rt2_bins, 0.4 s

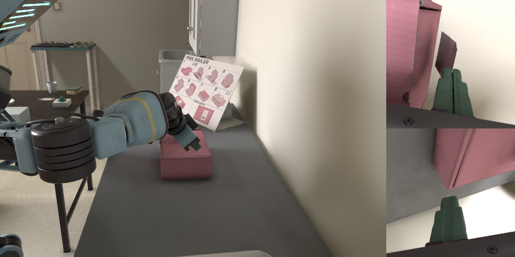R 691 -247 133, 64 29 -71, -7 94 32, 0. L 660 -17 121, 94 -34 -6, 5 -4 100, 0. Base. Camera 267 -1084 538, 42 84 -35, 90 -44 2

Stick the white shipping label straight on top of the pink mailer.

0 128 128 128 128 128 128 255 134 80 126 129 129 132 254 128 128 128
